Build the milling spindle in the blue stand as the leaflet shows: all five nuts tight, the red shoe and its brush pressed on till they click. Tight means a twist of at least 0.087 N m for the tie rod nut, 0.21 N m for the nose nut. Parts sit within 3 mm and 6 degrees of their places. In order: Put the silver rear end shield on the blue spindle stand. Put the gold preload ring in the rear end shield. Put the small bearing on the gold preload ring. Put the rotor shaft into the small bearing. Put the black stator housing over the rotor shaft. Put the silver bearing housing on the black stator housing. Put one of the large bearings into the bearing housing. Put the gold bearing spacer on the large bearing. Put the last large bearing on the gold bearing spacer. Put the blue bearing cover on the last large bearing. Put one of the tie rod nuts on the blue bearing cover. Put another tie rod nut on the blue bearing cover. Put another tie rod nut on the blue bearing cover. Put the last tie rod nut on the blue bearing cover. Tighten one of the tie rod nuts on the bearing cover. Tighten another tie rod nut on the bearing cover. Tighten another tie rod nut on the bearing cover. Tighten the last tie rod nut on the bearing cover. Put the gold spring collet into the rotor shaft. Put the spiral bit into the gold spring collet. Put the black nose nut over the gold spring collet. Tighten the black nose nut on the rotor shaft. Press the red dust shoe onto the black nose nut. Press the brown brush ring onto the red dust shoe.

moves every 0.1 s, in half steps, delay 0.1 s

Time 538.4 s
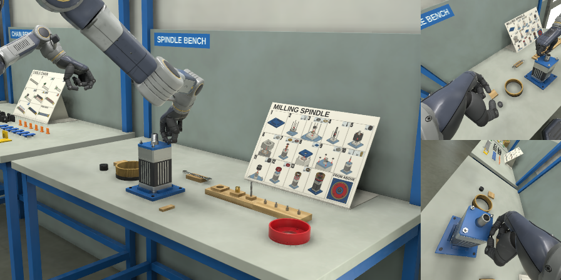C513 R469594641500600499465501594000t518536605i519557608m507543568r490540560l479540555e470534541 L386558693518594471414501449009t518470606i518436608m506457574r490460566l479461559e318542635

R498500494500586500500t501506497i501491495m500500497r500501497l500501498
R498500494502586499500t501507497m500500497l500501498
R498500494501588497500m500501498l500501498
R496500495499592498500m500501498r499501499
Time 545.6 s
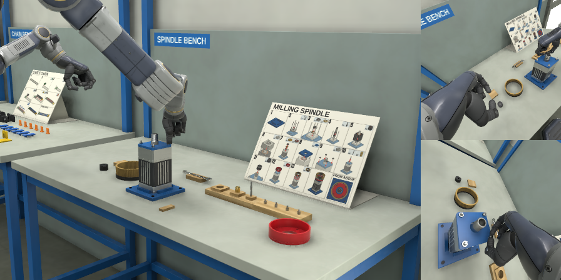C513 R469594640499600499506501600000t517536605i519557607m506544564r491540558l479540552e469536536 L386558693518594471414501449009t518470606i518436608m506457574r490460566l479461559e318541635

R498498494500586500500r499501499l500501499
R496498495499590498500m500501499
R496498495499588498500t501506497i501492496e461520538
R497498497501560497500t500502499i500497499
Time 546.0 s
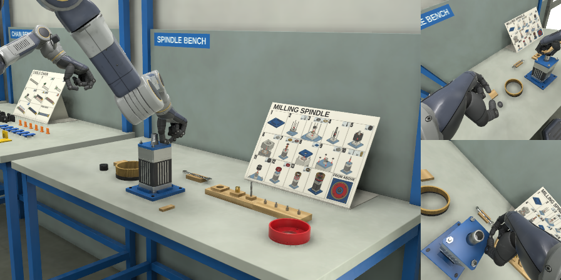C513 R469594640499600499559501581000t518536605i519557608m506545563r490541557l479541551e460543538 L386558693518594471414501449009t518470606i518436608m506457574r490460566l479461559e318541635

R499498496501526497500t500499500i500501500m500499501r500499501l500499501
R499500496499504498500t500498500i500502499
R499500496500492500500t500496501i500504500
R501500497500470500500t500496501i500503500
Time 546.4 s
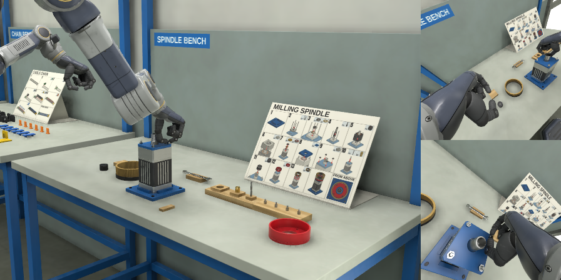C513 R469594640500600500572501570003t517534606i518559608m506544564r490540558l478540552e457544542 L386558693518594471414501449009t518470606i518436608m506457574r490460566l479461559e318542635

R501500497500446500500t500498500i500502500
R502498499500426500500i500502500m500500504r500500502l501500502e539478473
R502498499500414500500m500500506l501499503
R504498499501414502500t500499500m500499507r500501505
